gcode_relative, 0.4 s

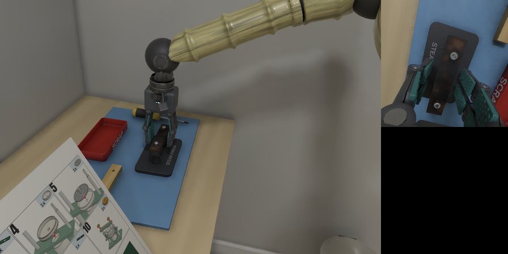R 735 -394 883, 1 1 -100, 95 32 1, 50. Base. Camera 346 209 1360, 38 -76 -53, -88 -48 7

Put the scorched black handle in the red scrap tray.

G91 G1 X-0.7 Y-0.4 Z-1.2 A0.0 B0.0 C0.0 S9.6
